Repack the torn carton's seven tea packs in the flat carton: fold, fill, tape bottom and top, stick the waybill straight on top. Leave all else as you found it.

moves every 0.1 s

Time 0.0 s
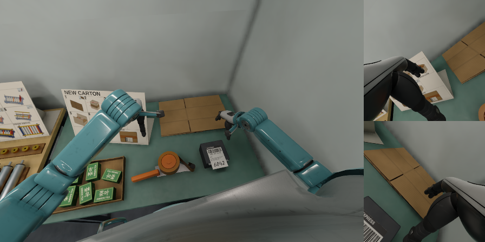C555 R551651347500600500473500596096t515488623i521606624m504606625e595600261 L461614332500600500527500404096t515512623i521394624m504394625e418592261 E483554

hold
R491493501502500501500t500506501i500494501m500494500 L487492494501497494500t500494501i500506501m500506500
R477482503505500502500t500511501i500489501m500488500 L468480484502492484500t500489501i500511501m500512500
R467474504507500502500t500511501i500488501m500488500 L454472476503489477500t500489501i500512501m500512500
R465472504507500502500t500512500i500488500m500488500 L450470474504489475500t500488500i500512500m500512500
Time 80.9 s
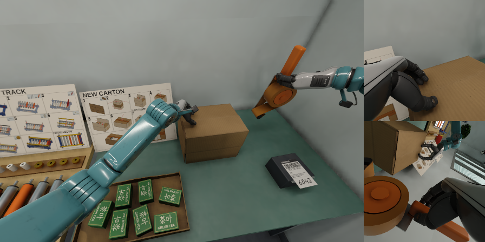C545 R597566373488529595401505486016t516530624i521561625m504561625e621562264 L513606362555582515514509401041t517480624i521425625m504423625e440594282 E500544

R512500505500499500500 L512504502 B498515496
R511499505 L512505502500499501500 B498514496
R510499505m500491496 L511505502 B499513496
R510499504 L511504501499499500500 B499513497
R509500504500499499500 L511504502 B498512497
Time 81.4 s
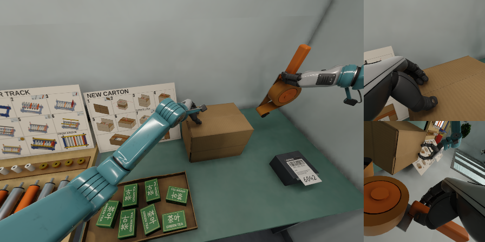C545 R602566375486529595401505484016t516530624i521561625m504561625e618561268 L517606363554582516515509402041t517480624i521425625m504423625e444593283 E500544

R508500504 L509505502 B498511497
R508499503 L509505501 B499510497
R507500503 L509505501500499501500 B499510497
R507499504 L508505501 B499509498
R506499503 L507504501 B499508498
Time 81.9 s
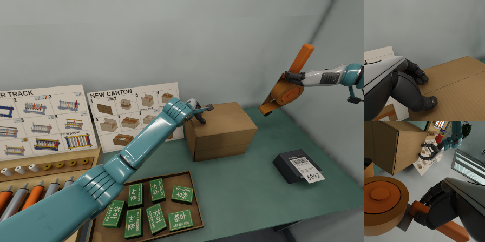C545 R607566377486529595402506483016t516530624i521561625m504561625e617559271 L522606364554582517517509402041t516480624i521425625m504423625e449592283 E500544

R505499502500499500500 L506504501 B499507498
R504500502 L505504501499499500500 B499505498
R504500502 L504504500 B500504499
L504504500 B500504499
R502500501
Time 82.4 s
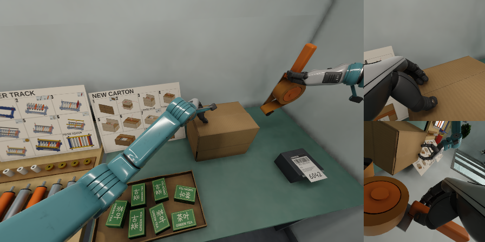C545 R609566378485529594402505482016t516530624i521561625m504561625e615557274 L524606365554582517518509402042t516480624i521425625m504423625e451591284 E500544

L502505500 B500501500
Le498499502
hold
hold
hold
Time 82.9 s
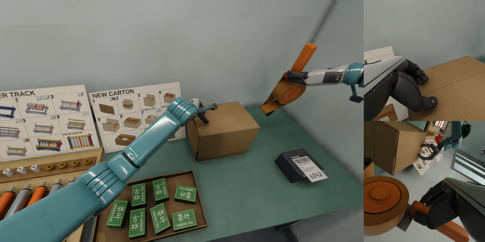C545 R609566378485529594402505483016t516530624i521561625m504561625e615557274 L525606365554582517517509402042t516480624i521425625m504423625e451590284 E500544

hold
L500500500500500500500
Re496505502
Re493509504
Re492509505
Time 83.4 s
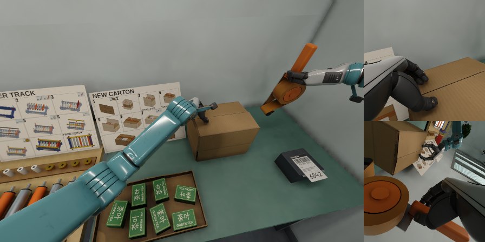C545 R609566378485529594402505482016t516530624i521561625m504561625e613559275 L525605365554582518517510402042t516480624i521425625m504423625e451590285 E500544

Re492508505
Re492508506
Re491507506
Re491506506
hold
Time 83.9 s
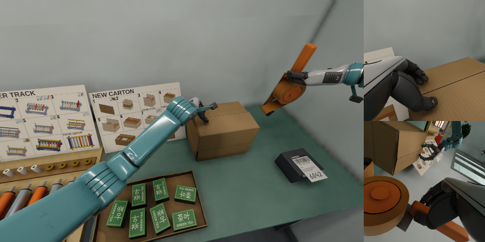C545 R609566378485529594402505482016t515530624i521561625m504561625e609563278 L525605365555582518517510402042t516480624i521425625m504423625e451590285 E500544

hold
hold
R490503498500500497500
R479507496499500495500 L499504500e495498503
R475510495499500494500 L498504500e493497505
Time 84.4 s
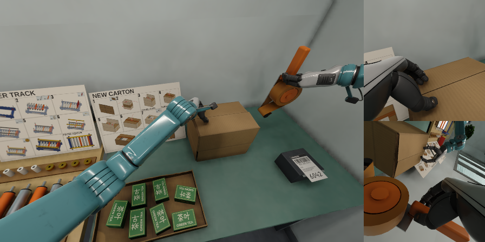C545 R605568377486531594402509483016t515530624i521561625m504561625e609567276 L525605365555582518517510402042t516480624i521425625m504422625e450590285 E500544

R475509495499500495500 L497505500e493497504
R476509495499500495500 Le494497503
R477507495500500495500 L497505500
R480506496500500496500 L497507500e494497503
R482504496500500497500 L497508500498500501500e494497504
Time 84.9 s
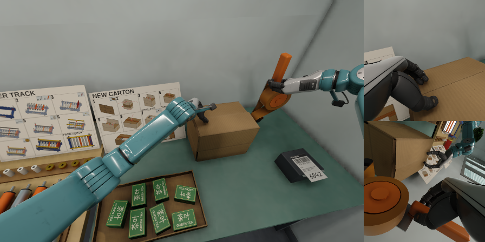C545 R592573375490533594403517483016t515530624i521561625m504561625e608575272 L524606364555582518517510402042t518480624i521425625m504422625e447588287 E500544

R483503497500500497500 L497509501e496499502
R485502497 L497510500
R486501497500499498500 L498510500
R486502497 L497511500
R486503498
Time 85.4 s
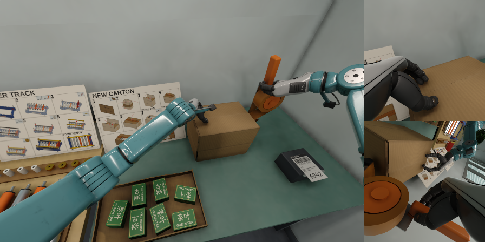C545 R584574373490534593404520482016t515530624i521561625m504561625e607578271 L524606365555582517517510402042t518480624i521425625m505422625e446588288 E500544

R487504498500500500500 L497511500
R490503499500500504500
R494502499499500508500
R497500500498500512500
R499499500497500515500t501525491i499483493m501490495
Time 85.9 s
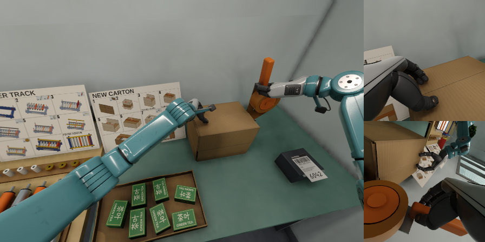C545 R580576373486534593402506482016t512530624i521560625m504562626e606581270 L524606365555582518517510402042t518480624i521425625m505422624e446588287 E500544

R500500501497500516500
R500500501497500516500
R499500501497500516500t506525491i499485494m500488495
R499499500497500516500
R499499500497500516500t510525491i498487494
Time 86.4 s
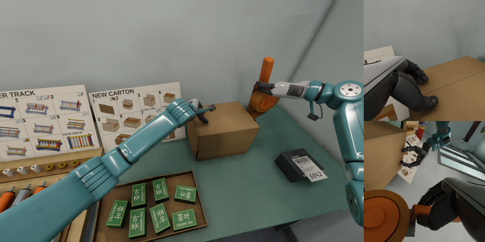C545 R580576373477534591404480483016t508530623i522558625m505564626e602585270 L524606365555582518517510402042t518480624i521425625m505422624e446588287 E500544

R499500500497500515500
R499500500498500509500t514525491i498489495m499486493
hold
Rt518526491i500490496
R498499501500499501500
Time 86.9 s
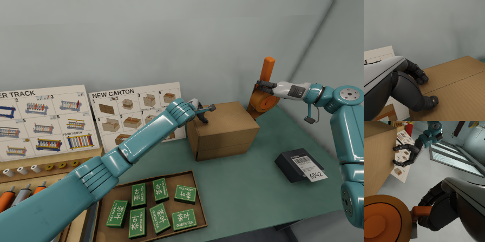C545 R580576373473533591407467484016t505529623i521557624m505564626e601586270 L524606365555582518517510402042t518480624i521425625m505422624e446588287 E500544

Rt519527491m500485493
hold
R499499500500500502500t520527490
R499499500500500503500
R498500500499499505500t521528490
R498500501499499506500
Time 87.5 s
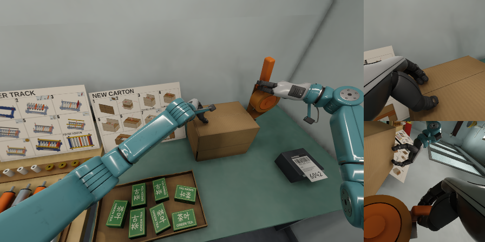C545 R580576373472532590408465484016t506529623i521557624m506565626e600586270 L524606365555582518517510402042t518480624i521425625m505422624e446588287 E500544

R498500501499500506500
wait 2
R498499500t522528490m498483492
hold
R498498500
R498494500499499503500
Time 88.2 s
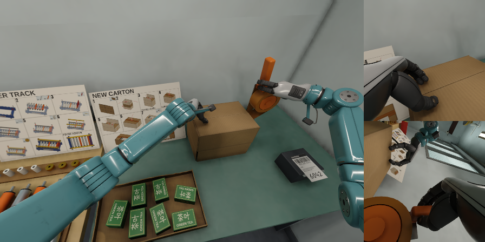C545 R580576373471532590409461484017t506529623i521556624m505565627e600587270 L524606365555582518517510402042t518480624i521425625m505423624e446588287 E500544

R497488500
R497485500500499503500 Lt497501500
R498485501500499504500
R498486501
R497486500500500502500
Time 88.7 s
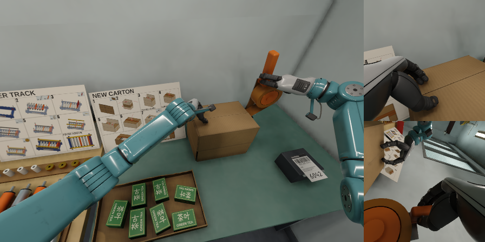C545 R580570373470531590410460484017t506529623i521556624m505565627e600585272 L524606365555582518517510402042t518480624i521425625m505423624e446588287 E500544

R495487499500500499500 Lt497500500i500501500
R494488499500500497500 Lm499500501
R492490499501500494500
R489491499502499491500
R487493499503499487500
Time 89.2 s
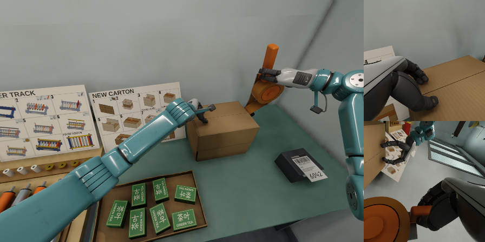C545 R577564372474533591406471483017t508528624i521556624m504565626e602582272 L524606365555582518517510402041t518480624i521425625m505423624e446588287 E500544

R485495498503500484500 Lt497501500i500499500
R484496497503500483500
R483498497503500483500
R482500498503500483500
R481500497503499483500m500486493 Lt497500500i500501500
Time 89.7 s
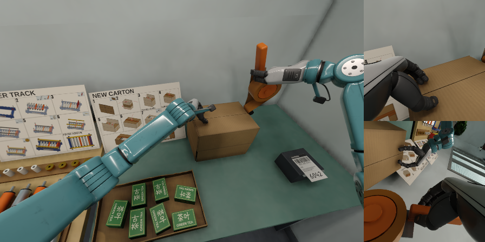C545 R571562371484534593401501483018t513528624i521558624m504563626e605578273 L524607365555582518517510402042t518480624i521425625m505423624e446588287 E500544

R480502497503499484500
R479504497503500485500
R478504497503500487500
R478503496502500489500
R478501496501500492500 Lt497501500i500499500
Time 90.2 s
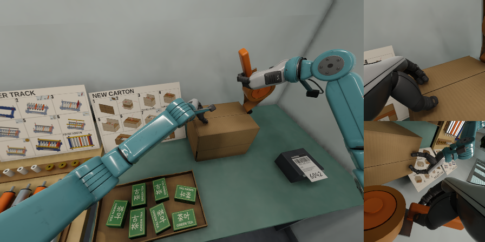C545 R559563369495532595407533484017t516528624i521559625m503562625e604576275 L524607365555582518517510402041t518480624i521426625m505422624e446588287 E500544

R477501496500499495500 Lm499500501
R477502497i498487495m502489494
R478502497500500501500
R478502497
R478502497 Lt497500500i500501500
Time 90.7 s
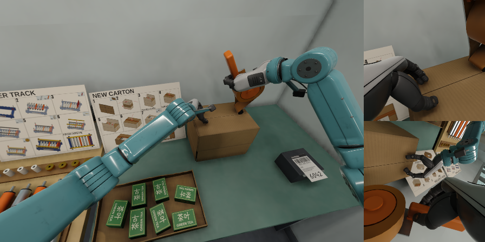C545 R548563367497532595409538484017t517528624i520560625m504562625e600577279 L524607365555582518517510402042t518480624i521425625m506422624e446588288 E500544

R478501497
R479501497499500502500
R486501499
Lt497501500i500499500
hold
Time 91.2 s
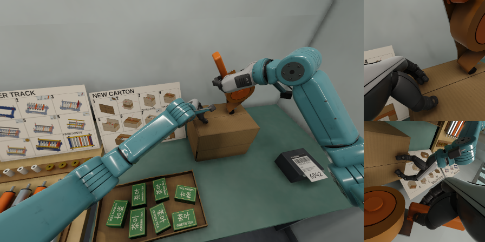C545 R539563366496532595408537484017t517529624i519560625m504562625e596578281 L524607365555582518517510402041t518480624i521425625m506422624e446588288 E500544

Rt510528489i500487495m500488494 Lt497502500
R501500501
R502493502 Lt497501500
R506485503499499502500 Lt497500500i500501500
R518483505497499502500 Lt497499500
R531487507495499503500t503526490i501485495m501491496
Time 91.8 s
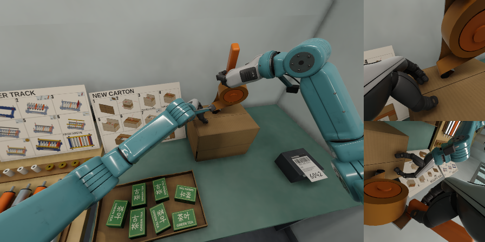C545 R543559366495534594408536482011t530533623i519562625m504555621e598574282 L524607365555582518517510402041t518480624i521425625m506422624e446588287 E500544

R539487509494499503500t493522492i501482494m501497499 Li500501500
R542488509493499503500t488519493i501479492 Lt497500500
R543489509493499503500t487519494 Lt497501500i500499500
R543491509494499502500t486519493i501479492
R542494509494500502500 Lt497502500
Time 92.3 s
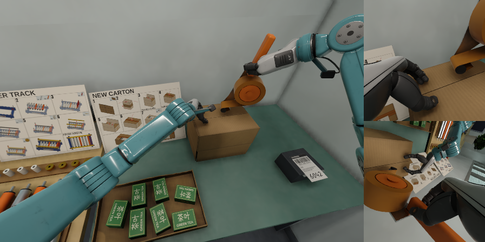C545 R564554370491545589407528477010t530534623i518563626m504555622e604566282 L524607364555582518517510402041t518480624i521425625m506422624e446588287 E500544

R540498509495500503500t486521491
R537503508496500503500t486522491
R535507507497500503500 Lt497500500
R533511507498500504500t487524491i501481493 Li500501500
R532515507499501504500
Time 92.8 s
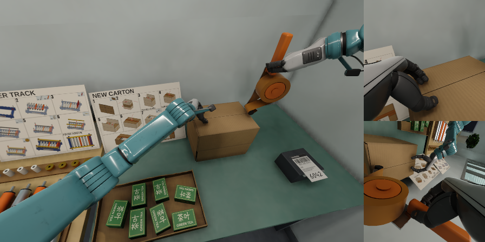C545 R584556373487550586405520474014t523531624i520562625m504558623e607561281 L524607365555582518517510402041t518480624i521425625m506422624e446588287 E500544

R532517507499501504500
R529516506499500503500t490525490i499483493
R517509504
R506503501500501500500t492526489i498485494 Lt497501500i500499500
hold
